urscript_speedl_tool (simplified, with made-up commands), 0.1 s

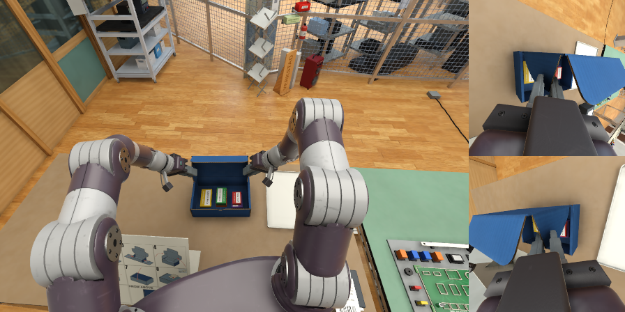R 56 718 513, -54 82 21, 84 53 11, 16. L -171 720 509, 54 79 28, 84 -52 -13, 16. Base. Camera 919, 0 77 64, 100 0 0

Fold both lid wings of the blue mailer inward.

right: speedl(in_tool([-0.082, 0.024, 0.025, 0.00, 0.00, 0.00]), a=5)
right: rq_move(231)
left: speedl(in_tool([-0.082, -0.021, 0.020, -0.05, 0.14, 0.07]), a=5)
left: rq_move(229)
set_base([0.000, 0.000, 0.00])
